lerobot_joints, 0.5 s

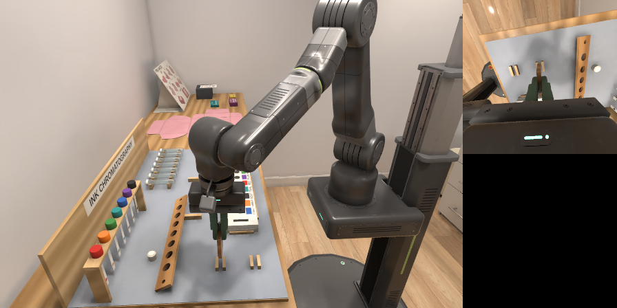R joints -43 38 75 0 67 -43, 501 317 108, 1 0 -100, 100 -7 1, 7. Torso joints 426. Base. Camera 479 782 539, -2 -89 -46, -100 3 -3
{"j1.pos": -42.7, "j2.pos": 37.8, "j3.pos": 74.9, "j4.pos": -0.4, "j5.pos": 67.2, "j6.pos": -43.1, "grip.pos": 6, "t1.pos": 426.0, "forward.pos": 0.0, "left.pos": 0.0, "turn_left.pos": 0.0}

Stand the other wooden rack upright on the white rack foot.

{"j1.pos": -41.4, "j2.pos": 34.2, "j3.pos": 78.9, "j4.pos": -0.4, "j5.pos": 67.0, "j6.pos": -25.0, "grip.pos": 0, "t1.pos": 426.0, "forward.pos": 0.0, "left.pos": -0.2, "turn_left.pos": 0.0}
